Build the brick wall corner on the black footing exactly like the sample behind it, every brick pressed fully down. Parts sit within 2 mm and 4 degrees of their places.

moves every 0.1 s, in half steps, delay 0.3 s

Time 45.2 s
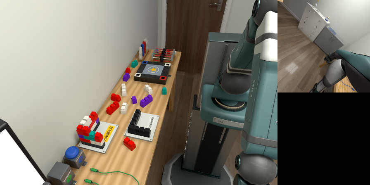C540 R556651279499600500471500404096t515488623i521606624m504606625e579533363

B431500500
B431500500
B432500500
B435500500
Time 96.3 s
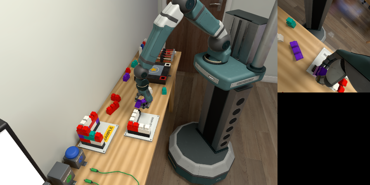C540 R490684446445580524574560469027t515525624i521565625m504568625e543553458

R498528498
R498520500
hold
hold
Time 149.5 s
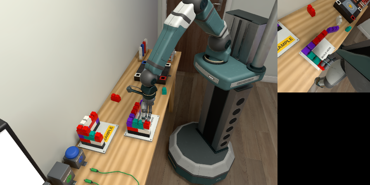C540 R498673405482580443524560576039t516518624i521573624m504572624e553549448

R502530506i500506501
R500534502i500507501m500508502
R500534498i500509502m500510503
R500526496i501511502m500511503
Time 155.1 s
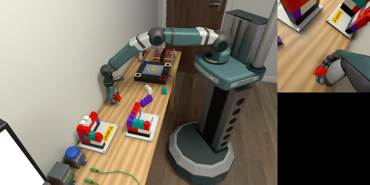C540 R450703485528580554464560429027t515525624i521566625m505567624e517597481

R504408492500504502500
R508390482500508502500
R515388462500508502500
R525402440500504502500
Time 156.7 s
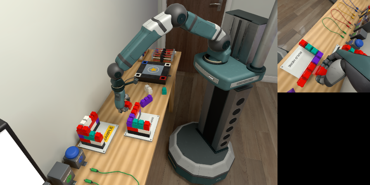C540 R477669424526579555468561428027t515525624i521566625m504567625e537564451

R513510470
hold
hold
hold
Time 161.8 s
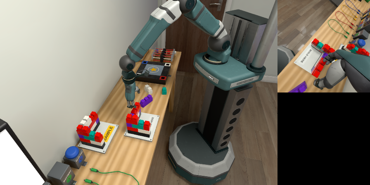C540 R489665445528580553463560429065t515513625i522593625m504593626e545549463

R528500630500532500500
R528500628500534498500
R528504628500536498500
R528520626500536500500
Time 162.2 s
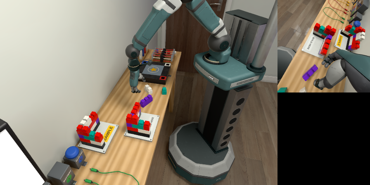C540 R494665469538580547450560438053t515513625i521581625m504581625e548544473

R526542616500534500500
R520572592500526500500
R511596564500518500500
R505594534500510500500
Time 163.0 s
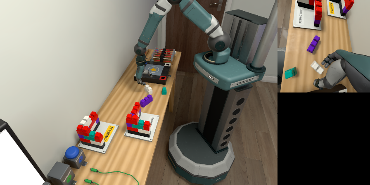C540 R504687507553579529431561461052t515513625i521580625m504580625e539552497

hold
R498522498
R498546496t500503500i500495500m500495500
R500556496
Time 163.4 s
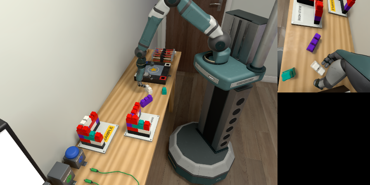C540 R504689507553580529430560462052t515513625i521580625m504580625e539554497

R500552498t500504500i500495500m500495500
R500540500t500504500i500495500m500495500
R500528500t500504500i500495500m500495500
R500516500t500504500i500495500m500495500
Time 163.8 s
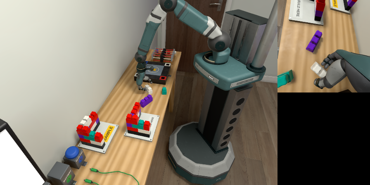C540 R504699506553580529430560462045t515516625i521576625m504576625e533561498

Rt500505500i500495500m500495500
Rt500500499i500495500m500495500
Rt500499500i500499500m500495500
Rm500495500
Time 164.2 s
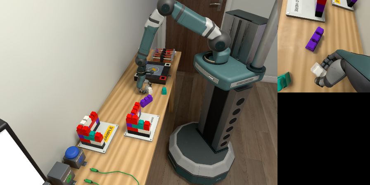C540 R504703506553580529430560462035t515520625i521570625m504570625e531564498

Rm500495500
Rt500502500i500499500m499500500
Rt501510498i500494499m500499499
Rt501518496i499489497m500497498
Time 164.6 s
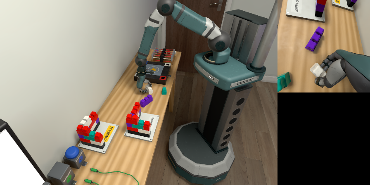C540 R504703506553580529430560462034t515518625i521569625m504565625e531564498

Rt501521495i499488496m501494497
Rt501516497i499489497m500494498
Rt501516497i500488497m500492498
R500494500
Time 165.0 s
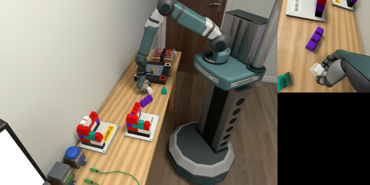C540 R504703506553580529430560462026t515525623i521566625m504564625e531564498

R502466498500494500500t501517496i500487497m501492498
R502434496500486502500t501518495m501492497
R502400490502468506500
R500380480502450510500
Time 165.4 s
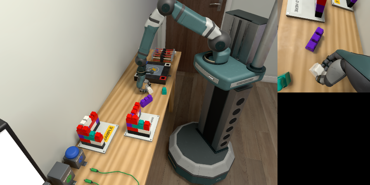C540 R504702506553580529430560461024t515525624i521565625m504563625e531563498

R497376460504434512500
R495388440506420516500
R491418414508408516500
R486450396510400514500
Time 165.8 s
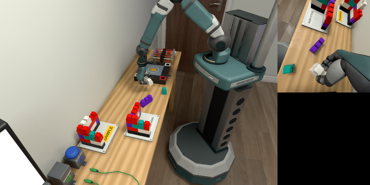C540 R503677502533582546443557440024t515525624i521564625m504563625e548544491

R482476388510398508500
R480494384512398502500
R478502382512398496500
R476502380512400490500
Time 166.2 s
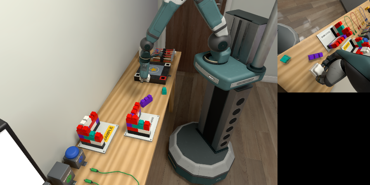C540 R499664485491580559483557420024t515525624i521564625m504563625e558536482

R476502378512404486500
R474502376512408484500
R472502376510416484500
R470502382508426488500
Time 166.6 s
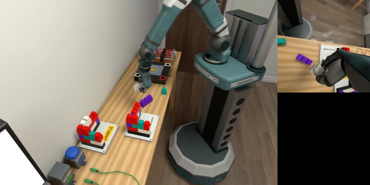C540 R493664460454577545543563435024t515525624i521564625m504563625e557537471

R476508404504444492500
R483512430502464498500
R489508464500482500500
hold
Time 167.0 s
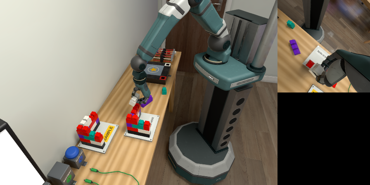C540 R486665432443581517578559479024t515525624i521564625m504563625e551547456

hold
R500500502
R500504500
R502522500500502500500
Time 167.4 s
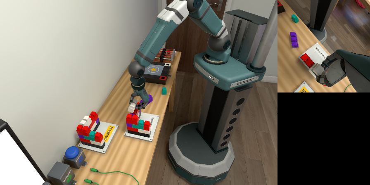C540 R485666427442581512579559485024t515525624i521564625m504563625e549549454

R504538498500504500500t502517496i499487496
R502536498
R500526496
R498524498
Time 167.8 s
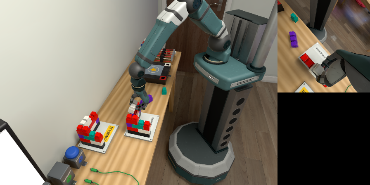C540 R485669427442581513579559484024t515525624i521564625m504563625e549550453

R498526500
R498518500
hold
hold
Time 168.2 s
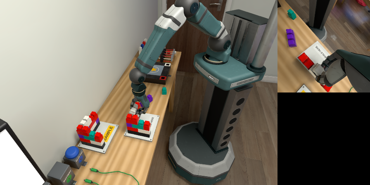C540 R485676426442581513579559484024t515525624i521563625m504562625e545554451

hold
R498502500t501515496i500492497m500495498
R498500500t500505499i500497499m500498499
Rt500499500i500501500m500501500
R498494502500502500500t500497500i500503500m500503500
R496476502498510502500t500495500i500505500m500505500
R490456504498518504500t500491500i500512500m500513500
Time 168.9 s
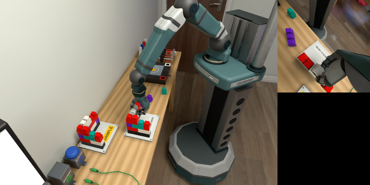C540 R485676426442581513579559484025t515524624i521564625m504562625e545554451

R482456508498514502500t500495500i500511499m500512499
R476470510500506500500t500499500m500510499
R482486506
R492492502i500499500m500501500
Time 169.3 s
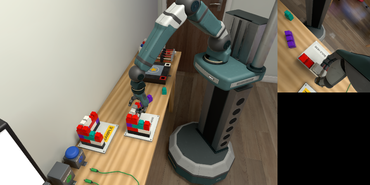C540 R483669427442580518576560476045t515516624i521576625m504576625e547551453

R502482500m500499500
R502470500i499496500m500498500
R486474504i500496500m500496500
R470486509
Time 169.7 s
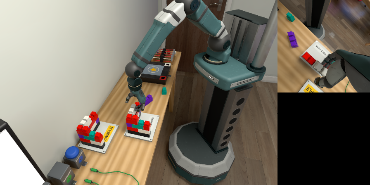C540 R481666428443580518576560476047t515518624i521579625m504580625e548550454

R474510508
R488526504
R500522500
Rm500502501
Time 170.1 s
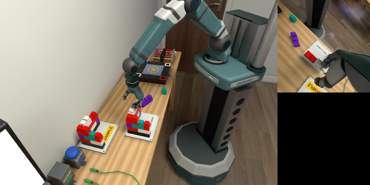C540 R477663429443580518576560476043t515518624i521575625m504577625e547550455

Ri500505501m500504502
R498508500i500506502m500505503
Ri500507502m500506503
R496508502i500508502m500507503
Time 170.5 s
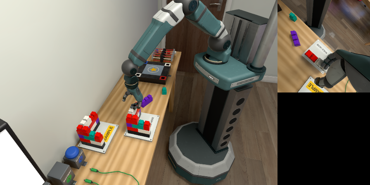C540 R477665429443580518576560476038t515518624i521571624m504571623e546552455

R494510502i500509501m500508502
R494510502i500510501m500508502
hold
Ri500509501m499507502
Ri500509501m499507502
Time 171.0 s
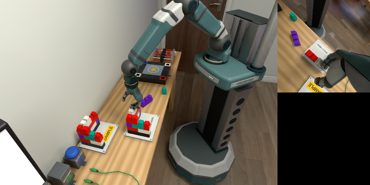C540 R476665430443580518576560476040t515518624i521572625m504573625e545552455

hold
hold
R506520498
R510530496i501508500m500506501
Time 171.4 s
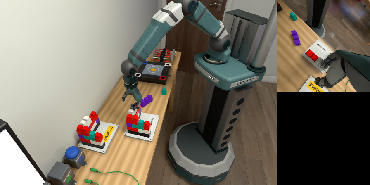C540 R476666430443580518576560476042t515518624i521575626m504575626e545552455

R506534498
R502536500i501511500
R498530502i501512501m500510502
Ri500515501m500513503
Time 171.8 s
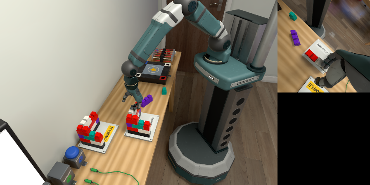C540 R477667429442580518576560476040t515518624i521573625m504573625e545553454

Ri500517502m500515504
Ri500518502m500516504
R496518502t500495500i500524501m500523503
R496496502t500486500i500536498m500533502
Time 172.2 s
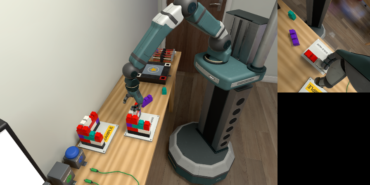C540 R477669429443580518576560476037t515518624i521570624m504570623e544554454

R498468502498500504500i500539497m500536501
R504434502496500510500i501536495m500534498
R506406502492500516500i501519496
R506386502490500520500i500489502m500493500
R506384502488500522500i500480504m500482501
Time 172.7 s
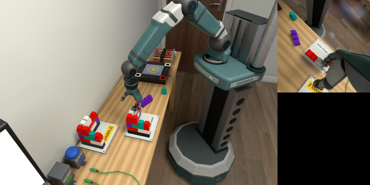C540 R476664429441579517575561476079t515506624i521601624m504599626e548549456

R506386502488500524500i499481503m500481501
R510398502488500522500
R520442502492498514500
R528486502496498508500
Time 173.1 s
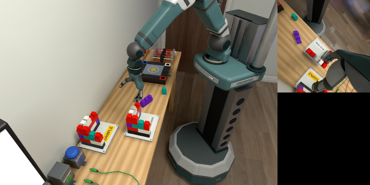C540 R477640429430570511565570471077t515504624i521595624m504596625e564535464

R518506500
R506504500
R502502500500500500500
hold
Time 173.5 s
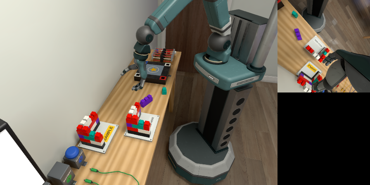C540 R482629429423564507558574467071t515504624i521590625m504590625e572531468

R500500500
hold
hold
hold
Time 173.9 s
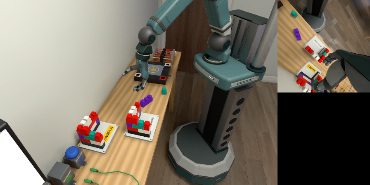C540 R482629429423563507558574467071t515504624i521590625m504590625e573531468

hold
hold
hold
hold
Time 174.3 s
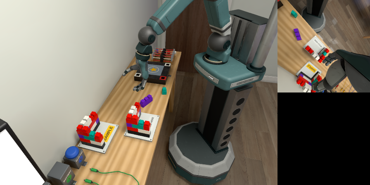C540 R482629429423563507558574467071t515504624i521590625m504590625e572531468

hold
hold
